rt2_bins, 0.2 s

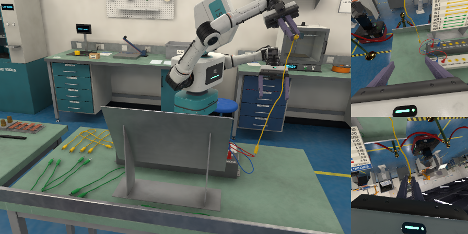R 587 -267 603, 61 -65 -45, 79 46 41, 12. L 503 -74 295, 33 -69 -65, -90 -43 1, 109. Base. Camera 832 -1416 725, -51 77 -39, 83 56 3

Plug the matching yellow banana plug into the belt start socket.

0 128 128 128 128 128 128 255 128 128 128 128 128 128 38 128 128 128
